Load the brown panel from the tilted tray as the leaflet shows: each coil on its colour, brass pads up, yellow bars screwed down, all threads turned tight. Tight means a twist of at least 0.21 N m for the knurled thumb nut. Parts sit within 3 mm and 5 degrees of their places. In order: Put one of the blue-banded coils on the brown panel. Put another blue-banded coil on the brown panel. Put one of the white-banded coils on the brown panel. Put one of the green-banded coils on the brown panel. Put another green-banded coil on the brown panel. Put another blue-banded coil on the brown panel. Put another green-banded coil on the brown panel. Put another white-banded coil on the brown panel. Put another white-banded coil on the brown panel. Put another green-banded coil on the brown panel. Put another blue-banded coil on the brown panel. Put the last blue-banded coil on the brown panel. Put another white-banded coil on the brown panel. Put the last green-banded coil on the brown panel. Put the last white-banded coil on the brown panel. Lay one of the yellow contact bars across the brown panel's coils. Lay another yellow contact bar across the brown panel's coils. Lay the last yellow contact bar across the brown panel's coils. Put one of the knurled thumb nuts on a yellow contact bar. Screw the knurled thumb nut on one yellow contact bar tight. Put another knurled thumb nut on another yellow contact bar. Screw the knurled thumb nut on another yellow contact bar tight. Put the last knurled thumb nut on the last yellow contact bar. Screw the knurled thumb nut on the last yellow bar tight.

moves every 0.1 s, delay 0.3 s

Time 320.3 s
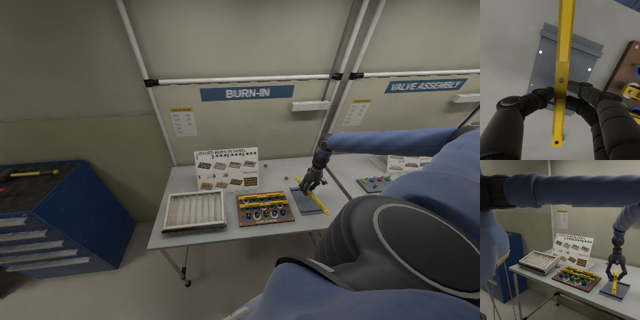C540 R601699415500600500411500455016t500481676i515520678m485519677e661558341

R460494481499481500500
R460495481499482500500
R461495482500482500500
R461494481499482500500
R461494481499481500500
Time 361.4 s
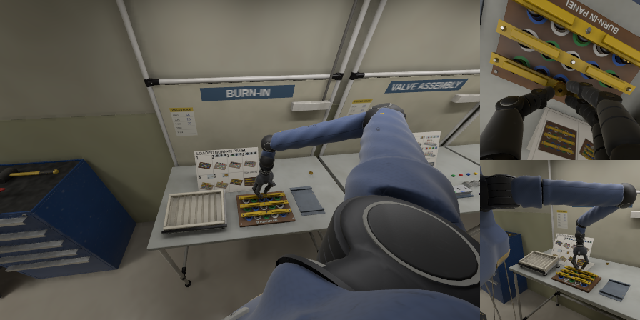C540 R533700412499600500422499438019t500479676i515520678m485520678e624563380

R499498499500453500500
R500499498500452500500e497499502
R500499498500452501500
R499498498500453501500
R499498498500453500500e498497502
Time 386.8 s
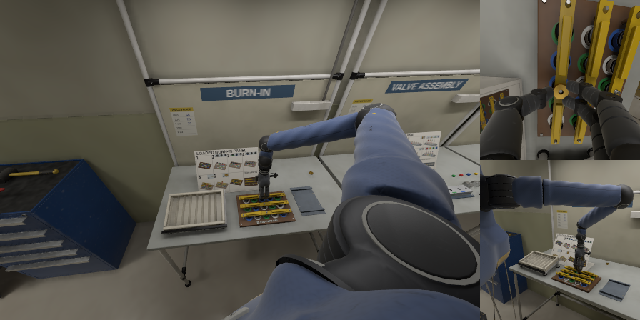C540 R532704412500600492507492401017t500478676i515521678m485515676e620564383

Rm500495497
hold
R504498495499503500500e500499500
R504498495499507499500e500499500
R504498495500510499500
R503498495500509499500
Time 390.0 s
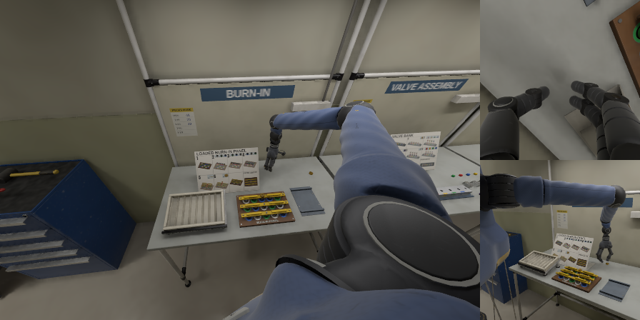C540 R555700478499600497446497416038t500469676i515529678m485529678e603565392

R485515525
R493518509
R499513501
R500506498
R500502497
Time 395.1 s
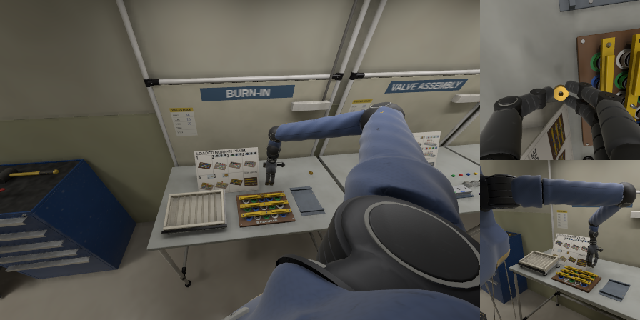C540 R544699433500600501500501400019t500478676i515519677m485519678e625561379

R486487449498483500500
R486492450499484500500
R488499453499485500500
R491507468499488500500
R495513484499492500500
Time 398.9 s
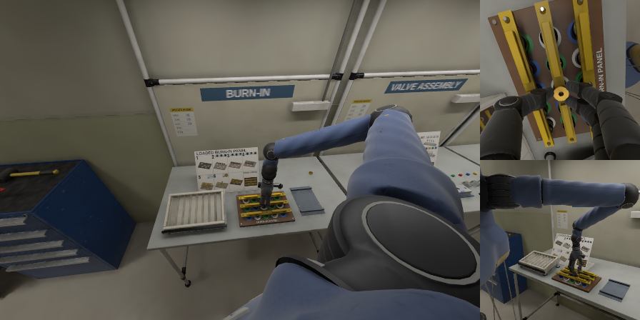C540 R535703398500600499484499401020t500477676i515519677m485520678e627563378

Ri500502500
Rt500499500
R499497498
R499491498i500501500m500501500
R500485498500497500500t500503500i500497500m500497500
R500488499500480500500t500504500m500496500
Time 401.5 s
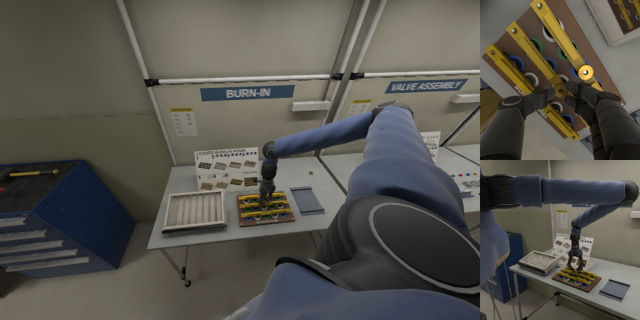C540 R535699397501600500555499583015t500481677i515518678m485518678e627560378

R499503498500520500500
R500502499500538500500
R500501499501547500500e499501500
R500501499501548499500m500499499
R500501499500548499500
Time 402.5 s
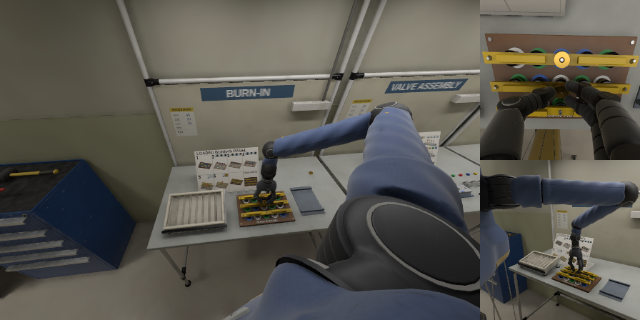C540 R534700397500600500599500490016t500480677i515518678m485519678e628562378

R501501498500549499500t500500499m500497499
R501501498500549499500t500501499e502501499
R501501498500548499500i500499499
R500500498500548499500
R500500498500549499500t500499500
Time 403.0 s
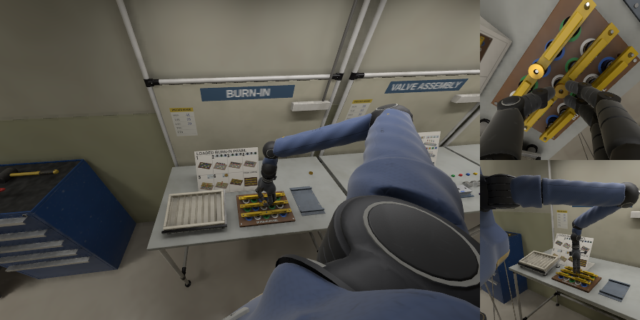C540 R535701398500600499554499416016t500480676i515518678m485518678e628562378

R500500498501549500500t500502499i500498500e502501498
R500500498501548500500t500505499i500497500m500497499
R500500498500548500500
R500500498500549500500
R500501498500549499500m500497499e501500500
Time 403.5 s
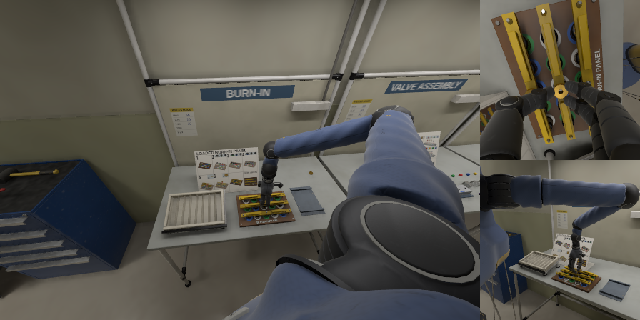C540 R535701398500600500468500405016t500479676i515517677m485518678e629563377

R500501498500548499500
R499500498500548500500
R499501498500548500500
R500501498500549500500
R499501498500549500500e499501500
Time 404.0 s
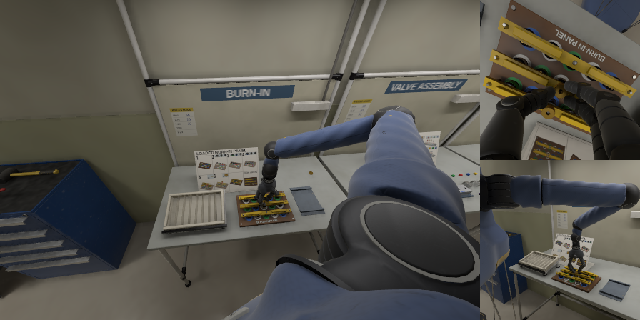C540 R535701397500600500406500465015t500480676i515517678m485518678e629564377

R499501498500548500500t500503499
R499500498500548499500m500498500
R499501498500549499500i500499500
R499501498501549500500e499501500
R499500498501548500500t500503499m500499500
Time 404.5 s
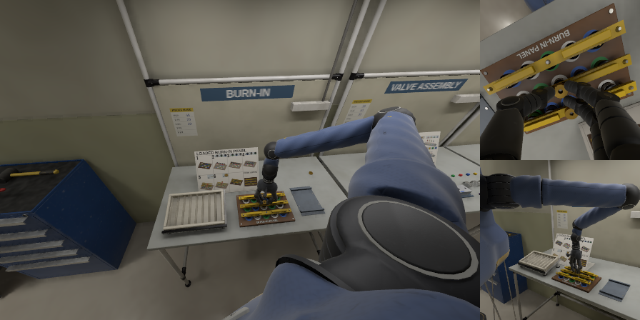C540 R535701397499600500414499551015t500480676i515517678m485517677e629565377

R499501498500548500500
R499501499500547500500
R499500499500533499500
R500501498500514499500
R500501498501503500500
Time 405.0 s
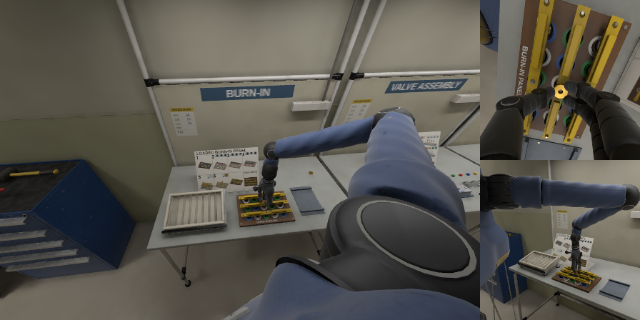C540 R535701397500600500486500599015t500479676i515517678m485517678e630565376

hold
hold
R500497499
R500494499500497500500t500501500i500499500
R500495499500481500500t500499500i500501500m500501500
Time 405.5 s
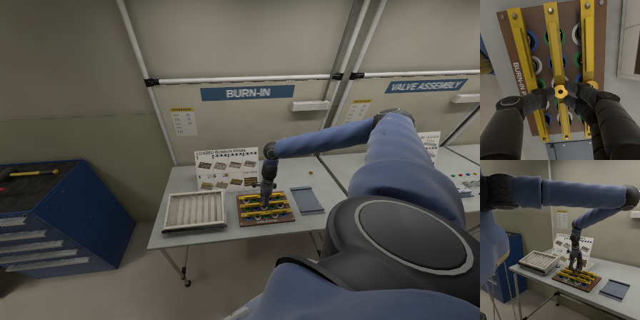C540 R535701397500600501506499600015t500479676i515517678m485517678e630565376

R500497498500463500500t500497500i500502500m500502500e501495500
R500498498500454500500t500498500i500504500m500503500
R500498499500452500500
R501499499500452500500
R500499499500453500500
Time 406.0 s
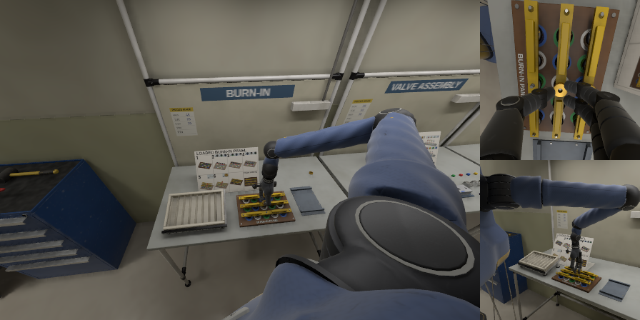C540 R535700397500600501470499595017t500479676i515518678m485518678e630564376

R500499499500453500500e501498500
R500498499500453500500
R499498499500452501500
R499498499500452500500
R500499499500453500500e498496502
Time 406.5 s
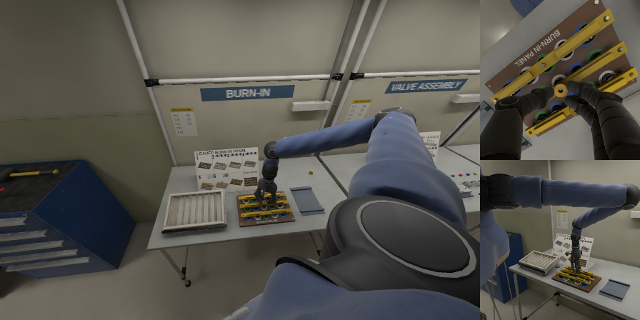C540 R535700397499600501407499536019t500478676i515520678m485520678e630564376

R500499499500453500500
R499498499500452500500
R499498498500452500500
R499498499500453500500
R499499499500453500500
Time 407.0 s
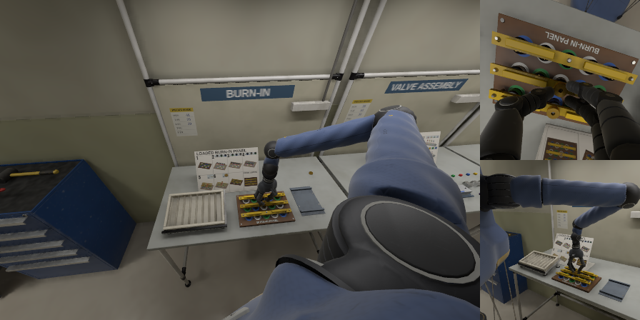C540 R535700397499600500413499450019t500478676i515520678m485520678e629563377

R499499499500453500500e498498502
R499499498500452501500
R499498499500452501500
R500498498500453500500
R499498498500453500500e498497502
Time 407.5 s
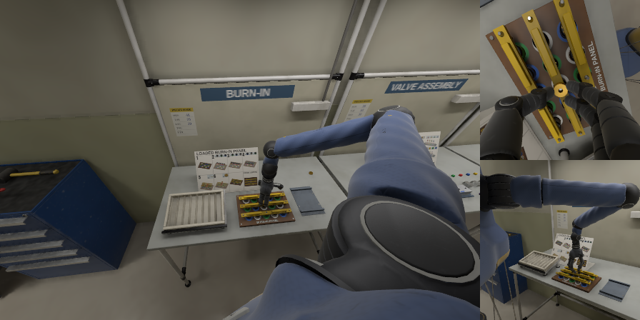C540 R535699398500600500484500401019t500478676i515520678m485520678e629562377

R498499498500452500500
R498498499500452500500t500502500i500498500m500498500
R500499498500453500500
R500498498500453501500
R500498498500453501500t500502499i500498499m500498499e499498500
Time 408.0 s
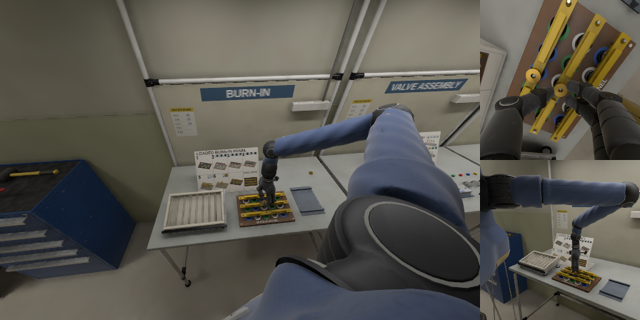C540 R534700397500600499567499426019t500478676i515520678m485520678e627562378

R500498498500453500500t500500501i500499500m500500501
R499498498500452500500m500500501
R500499498500452501500t500500501
R500499498500453501500e501498499
R501499498500453500500m500500499
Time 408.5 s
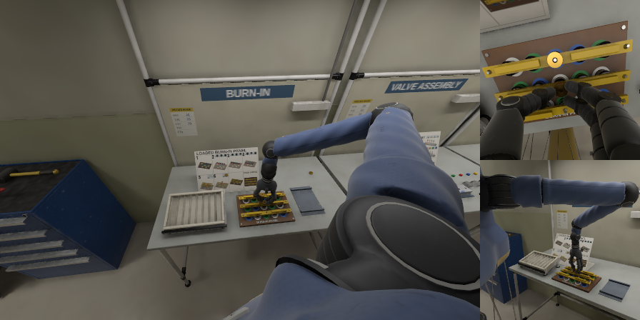C540 R534699397501600500600499506015t500480676i515518678m485518678e627561378

R499498498500454500500
R500498498500468500500
hold
R500499499500498500500
hold
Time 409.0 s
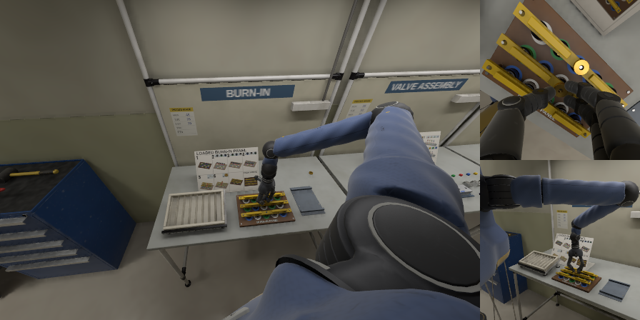C540 R534699397501600500561499579015t500481677i515518678m485518678e627560378

hold
R500501498
R500504498500501500500
R500504498500516500500e499500501
R500502498500535500500
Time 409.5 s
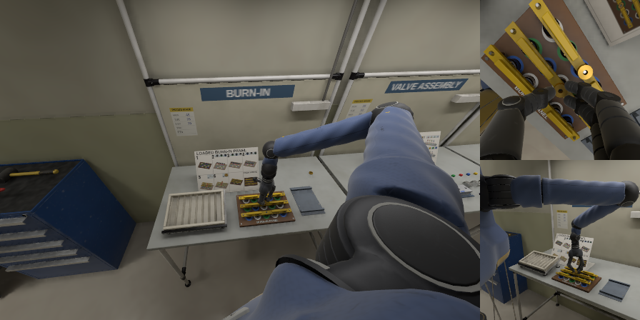C540 R535700397501600500557499582015t500481677i515518678m485518678e627561378

R500501499501546500500t500499500
R500502499501548499500
R500502499500549499500i500501500e499502501
R500501499500549500500
R501501499500548500500m500499501
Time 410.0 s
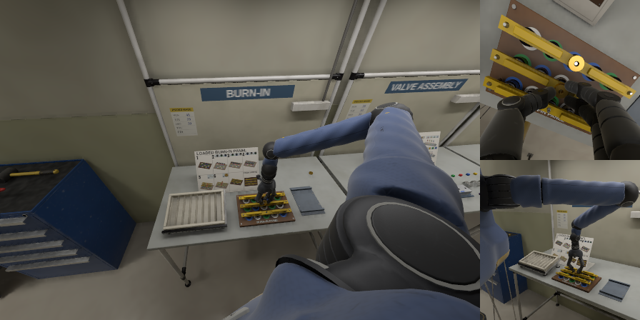C540 R535701397501600500593499536015t500481676i515518678m485519678e627562379

R501501498500548499500t500499501e500502500
R500501499500549499500t500501500i500499500m500499500
R500501499500549499500t500504499i500497499m500497498
R501501499500548499500i500496499
R502501499500548499500e502500499
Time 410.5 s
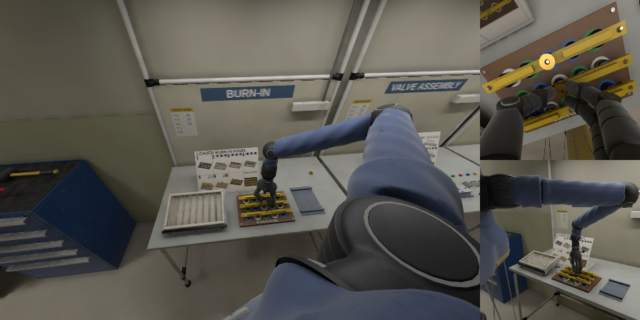C540 R534701397500600499586499449016t500480676i515519678m485519679e627562378

R502501498500549499500
R501501498500549499500
R501501498500548499500
R502501498500548499500e501502499
R501501497500548499500
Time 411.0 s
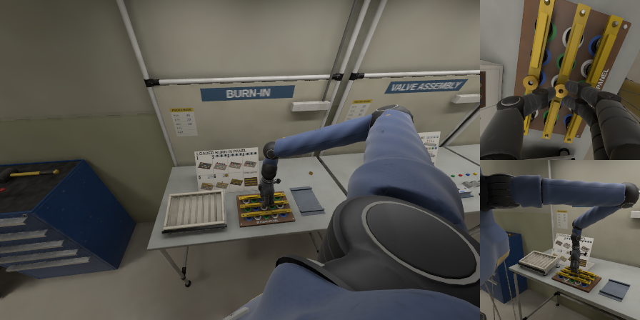C540 R535701398500600499514499401014t500481676i515518678m485516677e628563378

R501501497500548499500
R501501497500549500500e502501498
R501501497500549500500
R501501497500548500500
R500501497500548500500m500500501
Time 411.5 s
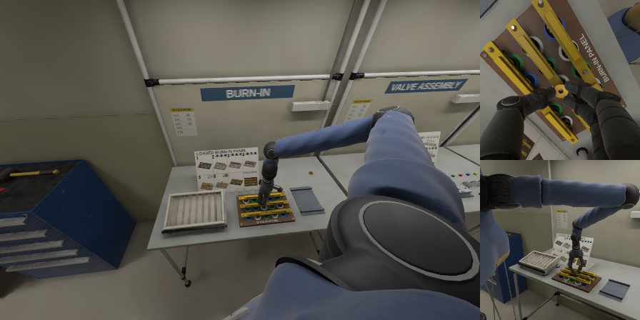C540 R535701398499600500432500427013t500481676i515518678m485516677e629564377

R500501496500548500500
R500501497500548500500e499501500
R500501497499549500500
R499501497499549500500
R499501497500548499500
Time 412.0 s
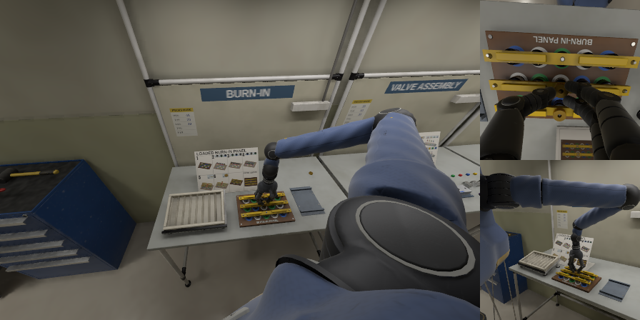C540 R535701397499600501400499507013t500481676i515518678m485517678e630564376

R499501497500548499500e499501501
R499501497500549500500m500501500
R499501498501549500500i500498499
R499501498501548500500t500502499
R498501498500548500500i500497499e498502501
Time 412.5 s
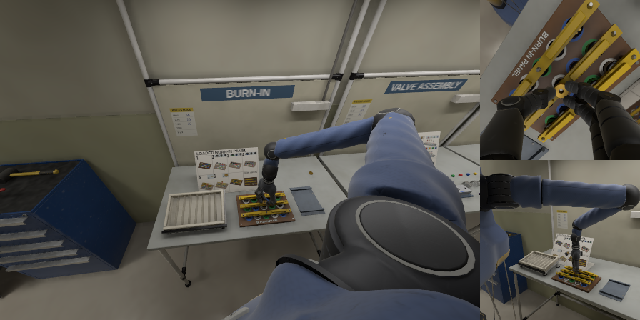C540 R535701397500600500444500583013t500481676i515518678m485517678e630565376

R499501499500536500500t500503499i500496499m500499500
R499501499500517500500
hold
hold
R499497499t500502500i500498500
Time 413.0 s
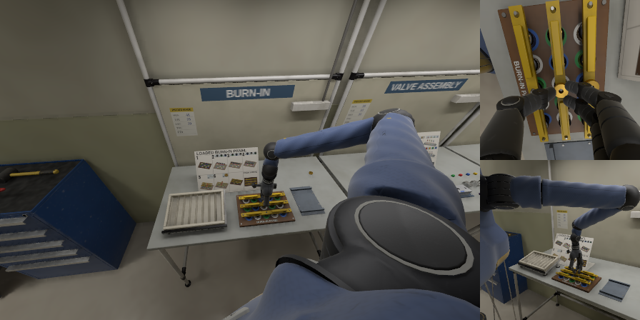C540 R535701397500600500508500600013t500481675i515518677m485517677e630565376

R499494499500497500500t500501500i500499500
R500495499500480500500t500499500i500501500m500501500
R500497499501462500500m500501500
R500498498501454500500t500498500i500502500m500503500e500497500
R500498498500453500500t500498500i500502500
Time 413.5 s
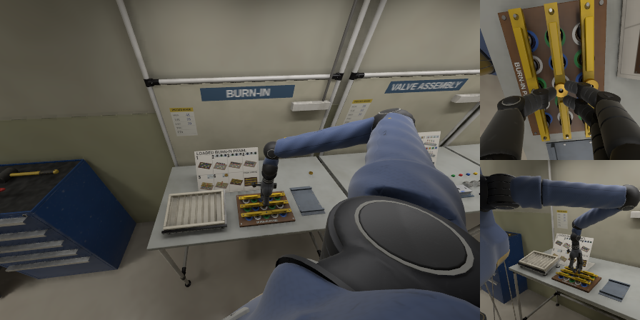C540 R535700397500600500496500600012t500482676i515517677m485517678e630565376

R500498499500452500500t500498501
R500499499500452500500
R500499500500453501500
R500498500499453501500e500497500
R500498499500452500500
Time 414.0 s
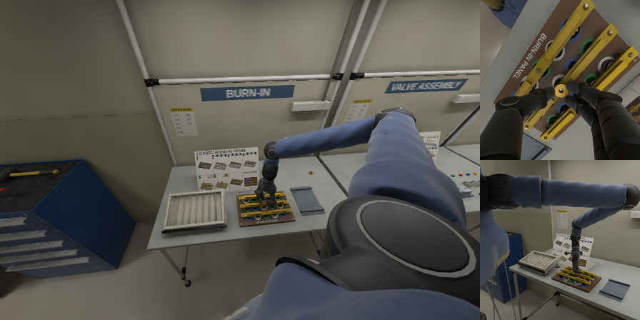C540 R535700397500600501420499560018t500479676i515520678m485519678e630565376

R499498499500452500500
R500499498500452500500
R499499499500452500500
R499499499500453500500e499496502
R499498499500453501500
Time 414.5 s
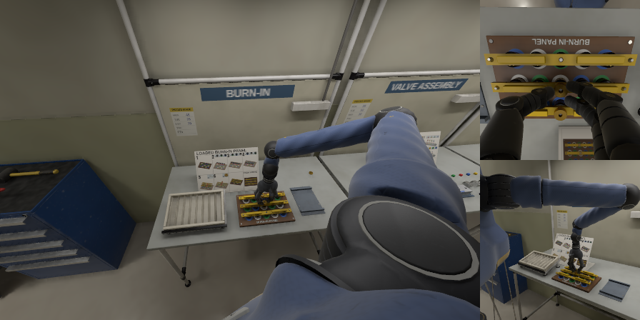C540 R535700397499600500403499476019t500479677i515520678m485520678e630564376

R499498499500452501500
R500499498500452500500
R499498499500453500500
R499498499500453500500e498498502
R499499499500452500500
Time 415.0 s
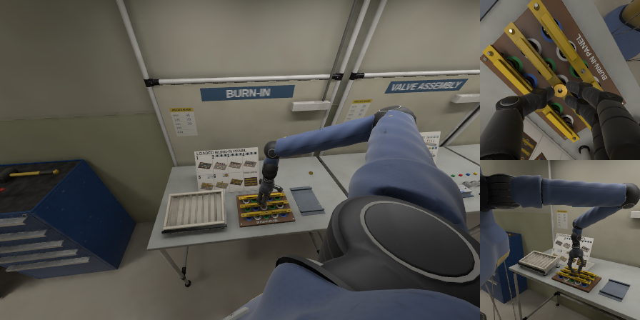C540 R535700397499600499458499409019t500479677i515520678m485520678e629563377

R499498499500452501500
R499499498500452501500
R499499498501453500500e498497502
R499498498501453500500t500502500i500498500m500498500
R499498498500452500500t500503499i500499500m500499500
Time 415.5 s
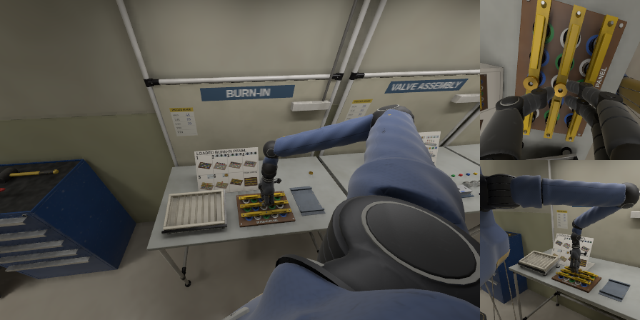C540 R535700397500600499545499411019t500479677i515520678m485520678e629563377

R500499498499452500500t500501500i500498500
R499498498500452501500t500503499m500499500
R499498498500453501500t500500501i500500501m500500501e500497500
R500499498500453500500t500502500i500499500m500499500
R500498499500452500500t500499500i500500501
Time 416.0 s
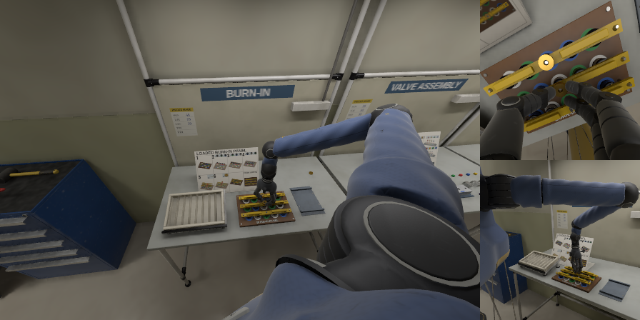C540 R535700397501600500598499479015t500481676i515518678m485518678e628562378

R500498498500452500500t500499500
R500498498500453501500e501497499
R500499498500454501500i500500499
R500498498500468500500i500500499
R500499498500487500500
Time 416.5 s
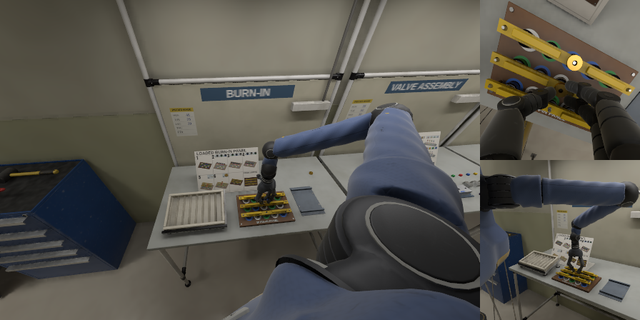C540 R535700397501600500578499563015t500481676i515518679m485518678e627561378

hold
hold
R500501498
R500504498500504500500
R499503498500520500500
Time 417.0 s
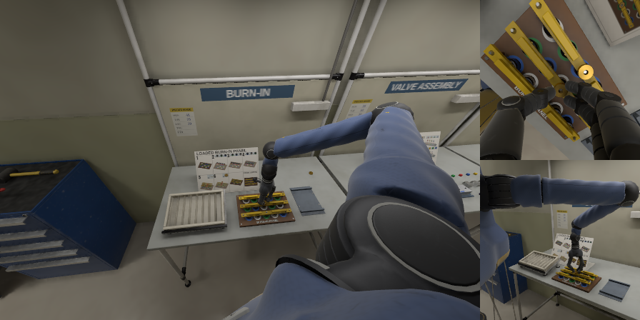C540 R535700397500600500557499582015t500481676i515518678m485518678e627561378

R499501499500538499500
R500501499500546499500m500500501
R500501499501548500500t500499501e499500500
R500501499501549500500i500500501
R500501499500549499500
